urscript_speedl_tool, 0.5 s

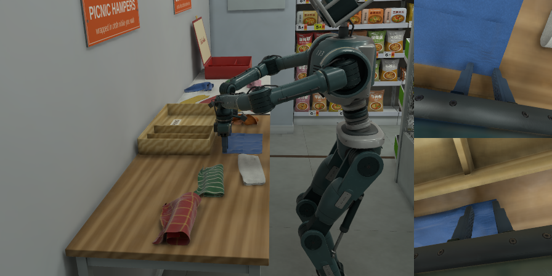R 77 689 2004, 1 100 -1, 14 1 99, 34. L 50 689 1792, 1 100 0, -14 0 -99, 34. Base. Camera 706, -1 34 94, 100 4 0

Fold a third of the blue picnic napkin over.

speedl(in_tool([0.000, 0.000, 0.010, 0.00, 0.00, 0.00]), a=5) # right
rq_move(177) # right
speedl(in_tool([0.000, -0.001, 0.010, 0.00, 0.00, 0.00]), a=5) # left
rq_move(177) # left
set_base([0.000, 0.000, 0.000])
